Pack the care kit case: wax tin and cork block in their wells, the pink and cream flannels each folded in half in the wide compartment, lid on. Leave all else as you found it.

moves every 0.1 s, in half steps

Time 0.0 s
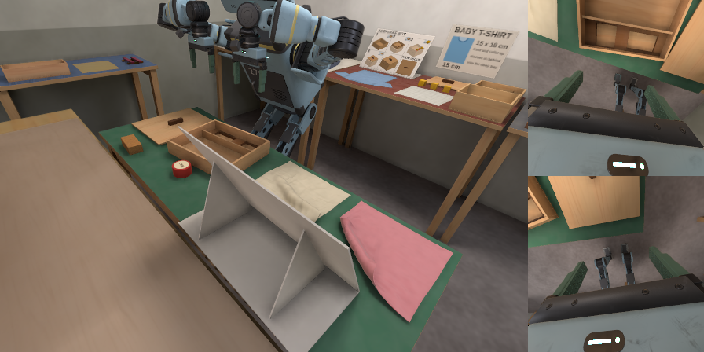C535 R437580552500600500424500565110e389538612 L490576486500600500425500566110e565535484

hold
B501502500
B505506501
B510511503
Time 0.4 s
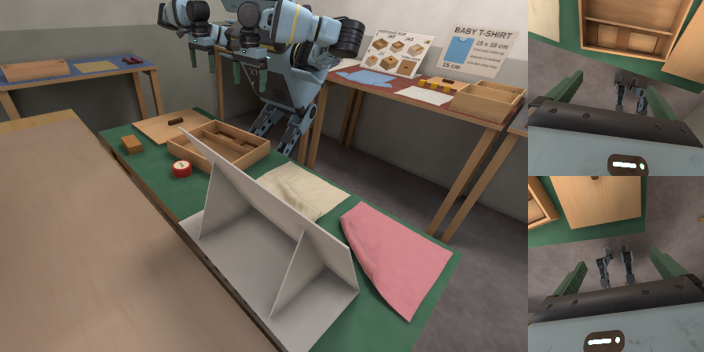C535 R437580550500600500424500565110e389538611 L490575484500600499425500566110e566535483

B515517505
B520522505
B524526506
B527529507
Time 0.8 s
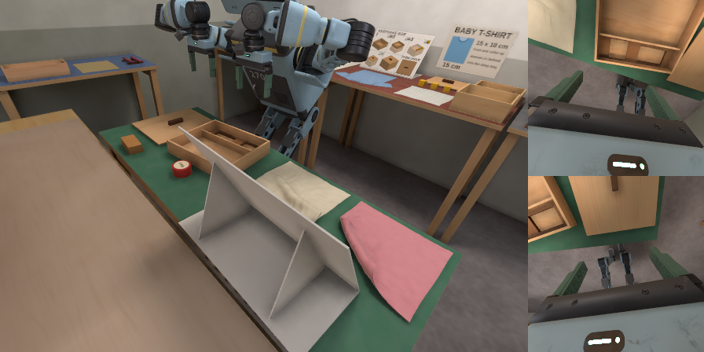C535 R440580535500600500423500564110e391538596 L494575469500600499423500564110e569535471

B528532508
B530535508
B531535509
B532535509
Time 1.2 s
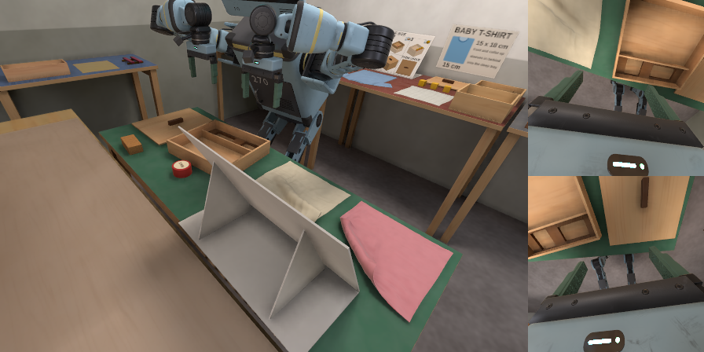C535 R445580512500600500421500562110e394538573 L501576448500600500422500562110e576535452

B531534508
B529533508
B526530508
B523527507
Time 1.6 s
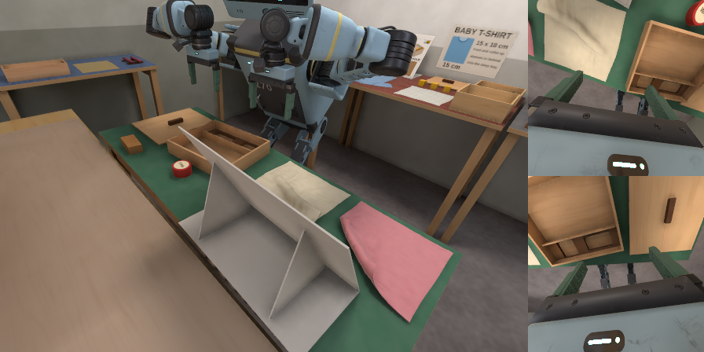C535 R451580491500600500420500560110e398538550 L508576429500600500420500560110e583535434

B520523505
B516518504
B512512503
B506507502
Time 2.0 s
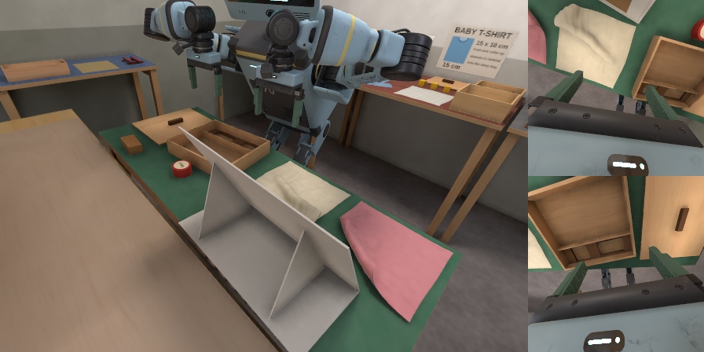C535 R453580480500600500419500559110e400538537 L511576419500600500420500559110e587535424

hold
hold
hold
hold
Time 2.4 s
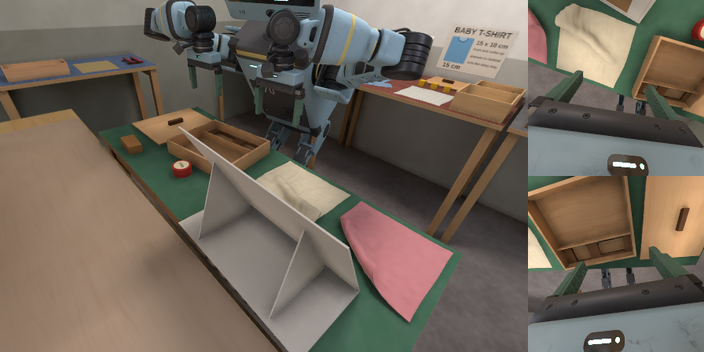C535 R453580481500600500419500559110e401538537 L511575419500600500420500559110e587535424

hold
hold
hold
hold
R480508496500502500500 L480510502500500500485
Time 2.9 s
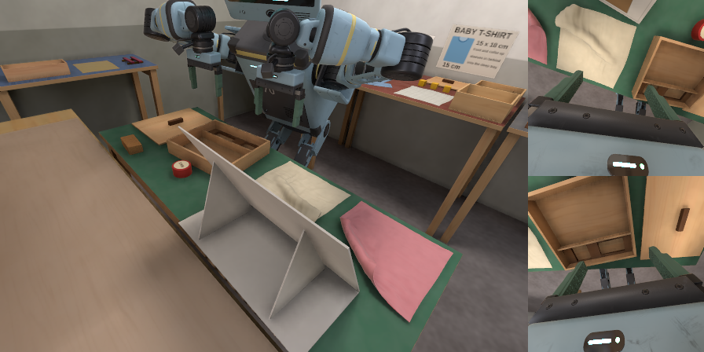C535 R453581481500600500419500559110e401538537 L511576419500600500419500559108e587535424

R458518489500504500500 L456522505
R432530482500508500500 L430534506
R417536478500510500500 L412540508
R409538476500510500500 L404546510e410506496
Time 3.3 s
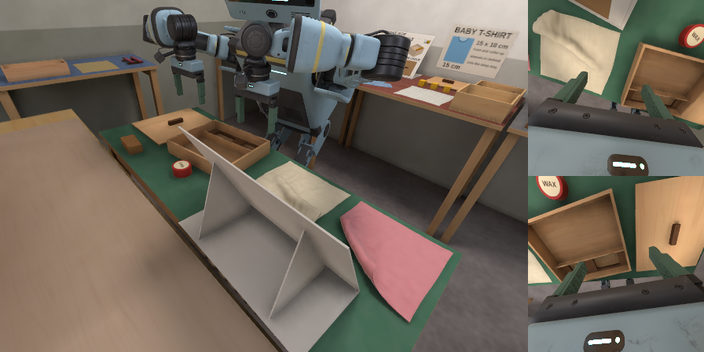C535 R440586477501600500422500563110e397543541 L497582420500600500420500559095e574536422

R407538474500510500500 L404548512e408506502
R407540474500510502500 L404546510
R409540476500510502500 L404546510
R409540476500510500500 L404546510
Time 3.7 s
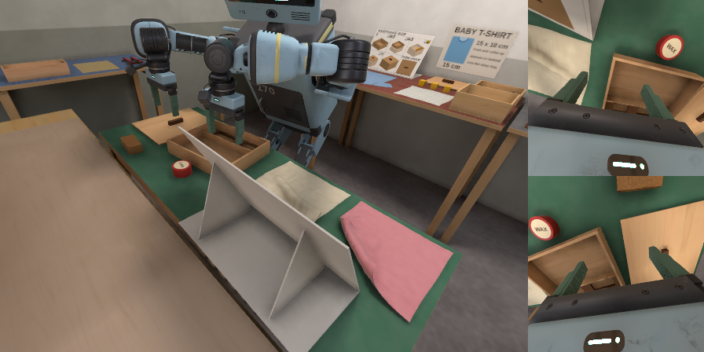C535 R417596471501600501428500569110e394549544 L473594423500600500420500559095e552539423

R409538474498510500500e496516504 L402546510
R407538474498512502500 L404546510
R409538476500512502500 L406546510
R417544476500510500500 L410548508
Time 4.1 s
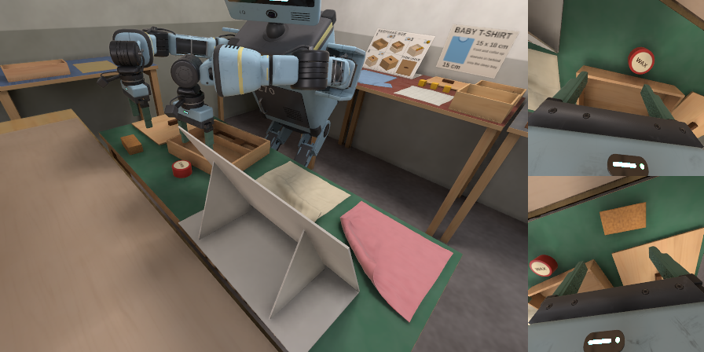C535 R396605465501600501434500575110e393554543 L452604425500600501419500559095e531546430

R431546478498508502500 L422550506
R450540485498506502500 L446544505
R472528491500504500500 L470530501
R488516496 L486516500
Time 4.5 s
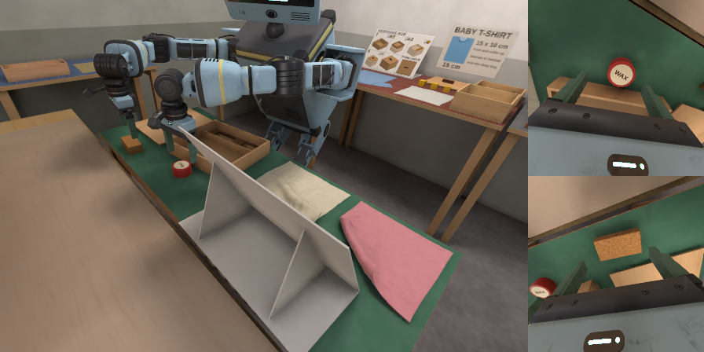C535 R386613462501600500438500578110e394558540 L441613426500600500419500559095e517554438

L496508500
R500502500
hold
hold
hold
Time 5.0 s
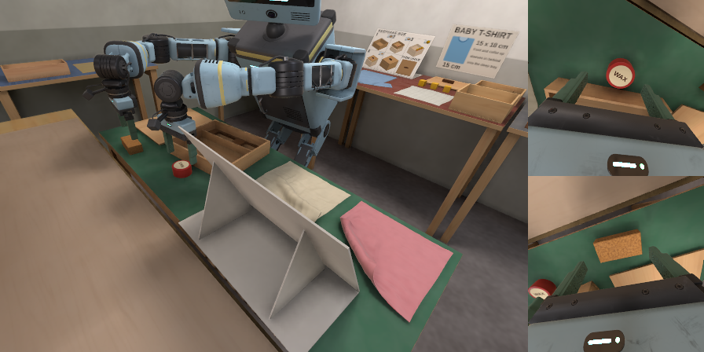C535 R386613462500600500438500578110e395559539 L441613426500600500419500559095e517554438

R496516502 L494514504
R494534504 L488530510
R494542504500502502500 L490540510
R496540502 L496540504
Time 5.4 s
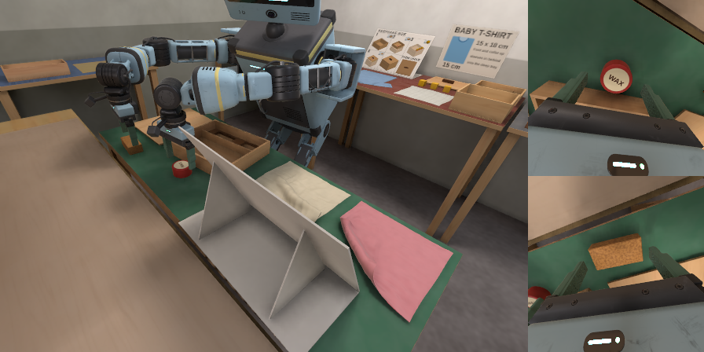C535 R385621463500600500438500579110e394562540 L439620428500600500419500559095e515558439

R500532502 L498532502
R500522500 L500524502e496506502
R500514500 L500514500
hold
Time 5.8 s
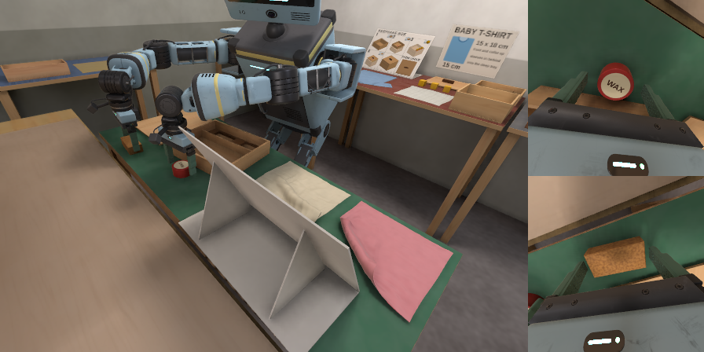C535 R385625463499600500438500579110e394564540 L439625428500600500419500559095e514560440

hold
L500500500
R500500500
hold
R500500500500500500495 L500500500500500500495
hold
R500500500500500500495 L500500500500500500495
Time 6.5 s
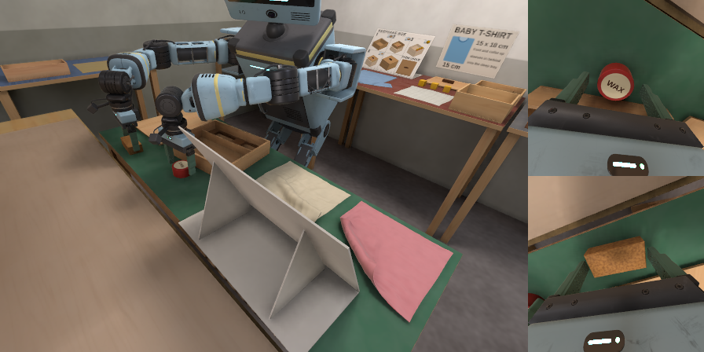C535 R385625463499600500438500579105e394564540 L439625428500600500419500559090e514560440

L500500500500500500495
R500500500500500500495 L500500500500500500495
L500500500500500500495
R500500500500500500495 L500500500500500500495
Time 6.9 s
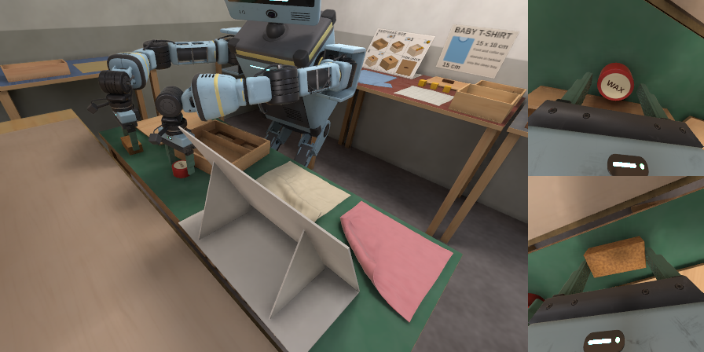C535 R385625463499600500438500579095e394564540 L439625428500600500419500559080e514560440

L500500500500500500495
R500500500500500500495 L500500500500500500495
L500500500500500500495
L500500500498500500495
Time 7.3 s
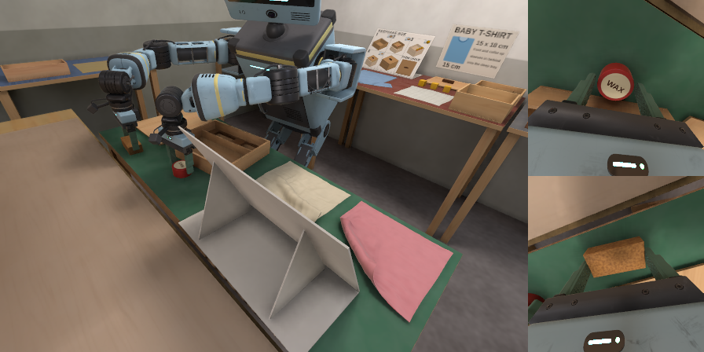C535 R385625463499600500438500579092e394564540 L439625428500600500419500559070e514560440

L500500500498500500495
L500500500500500500495
L500500500502500500495
L500500500500500500495
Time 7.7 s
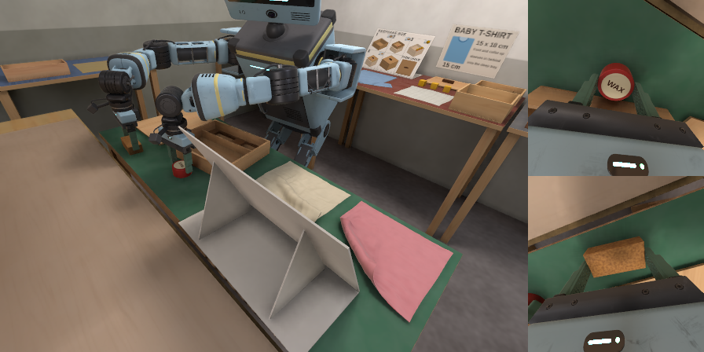C535 R385625463499600500438500579092e394564540 L439625428500600500419500559060e514560440

L500500500500500500495
hold
hold
R500496500 L500496500500500500495
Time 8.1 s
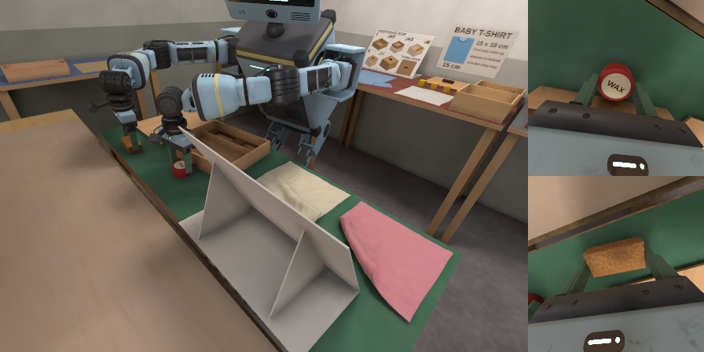C535 R385625463499600500438500579092e394564540 L439625428500600500419500559058e514560440

R500478500 L500480500
R500456500 L500460500
R504436502 L502442502
R510428506500498498500 L506432504
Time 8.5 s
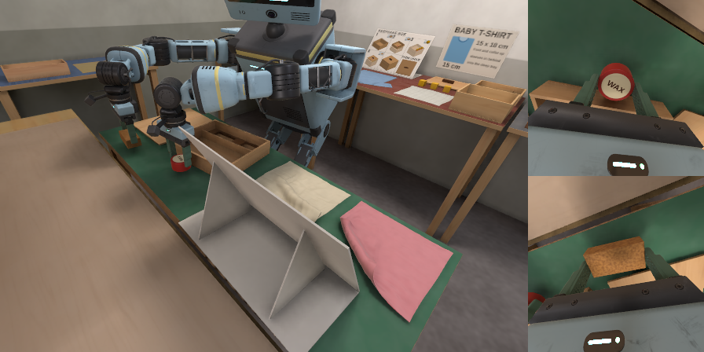C535 R385616463499600500438500579092e394560541 L439617428500600500419500559058e515556439

R533440525500492500500e491464526 L526440519
R561458544500488500500 L549454537
R579478556500488500500 L569476550
R585494560500488498500 L579494556
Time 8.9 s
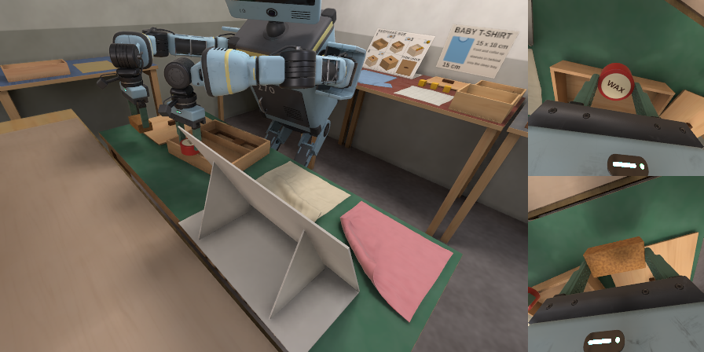C535 R397606472499600499433500574092e391555549 L448607435499600499420500559058e526547433

R587498562500488498500 L581500558
R585498562502488498500 L579500558502500498500e559478475
R587498562502488498500e493492530 L581500558e554476481
R587498560500488500500e495490526 L581500560
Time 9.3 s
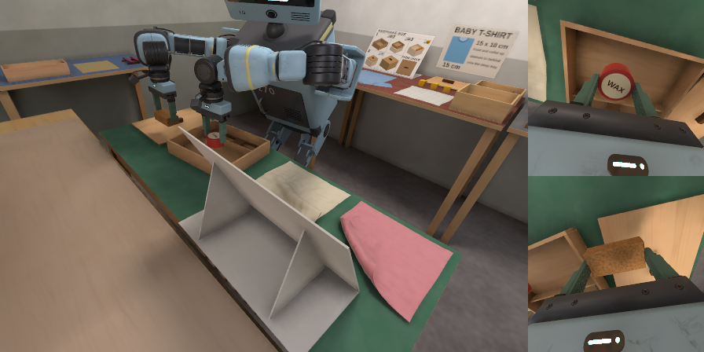C535 R416606485500600500426500567092e389555558 L466607448500600499420500560058e540542426

R583498556500488500500e496494518 L579498558
R575500554502488498500e500496512 L579502558
R557500541502492498500e500496506 L575502556
R539500527500494498500e500494504 L567502550
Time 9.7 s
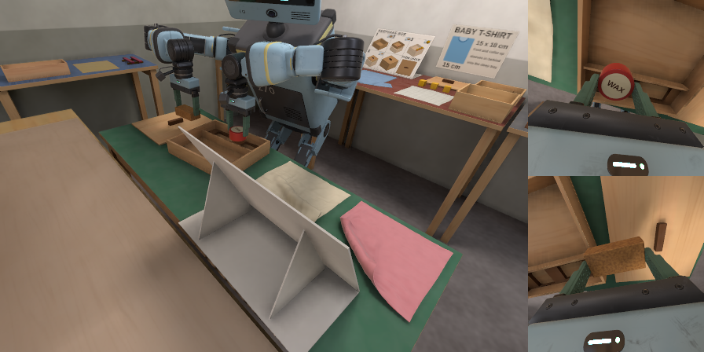C535 R432605497499600499421500561092e388553561 L484607461500600499420500560058e550538424

R520500512e500496502 L545508533
R506500504e500502500 L526514519
L512512510
L504504504
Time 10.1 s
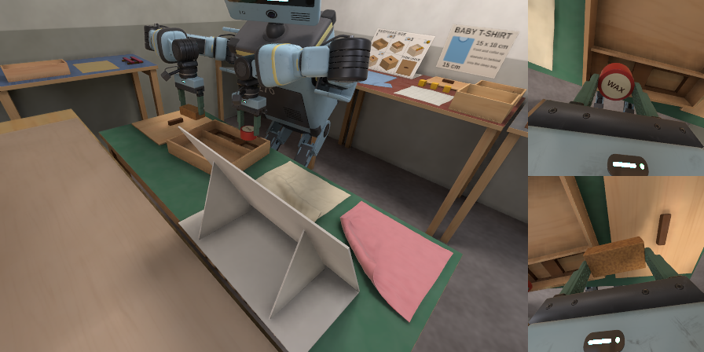C535 R434606499500600500420500560092e388553561 L491609466500600500420500559058e553538423

hold
hold
hold
L498516502502500492500
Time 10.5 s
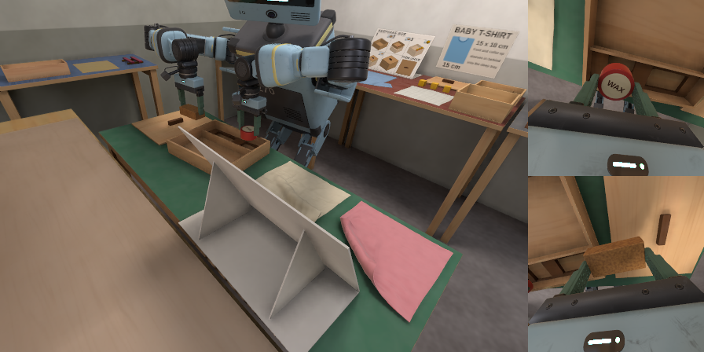C535 R434606499500600499420500560092e388553561 L491609466501600500420501559058e553538423

L496530506502500484500
L496536510502500480500
L496536510502500480500
L498528504
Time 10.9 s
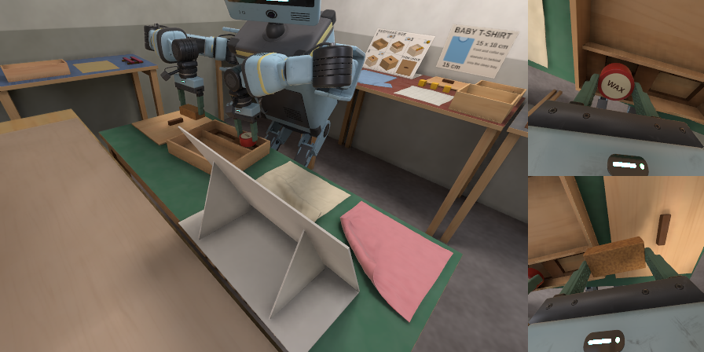C535 R434606499500600499420500560092e388553561 L490617468515599502420511560058e544543425

L502522502
L502516500500500500500
L500512500
L494506504
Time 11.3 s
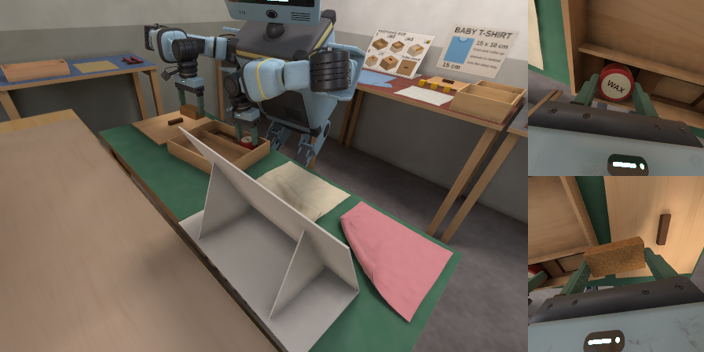C535 R434606498500600499420500560092e388553561 L490621468515599502420511560058e542545424

L488502508
L488500502
L492500494500500502500
L498500494500500510500
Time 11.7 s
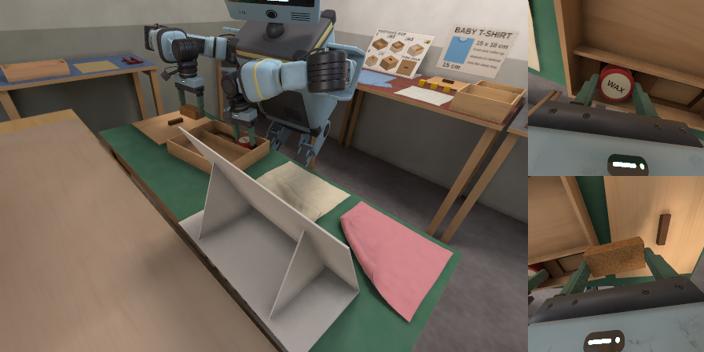C535 R434606498500600499420500560092e388553561 L488621468514599502420510560058e541546425

L502502498498500518500
L502504500498500520500
L502506500498500518500e524496493
L504508500
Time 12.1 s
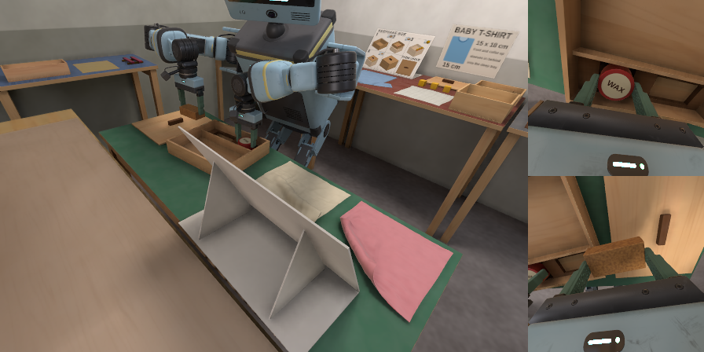C535 R434605498500600499420500560092e388553561 L488622468500600500420500560058e547545423

L504510500
L504512500500500500500
L502508500
hold
hold
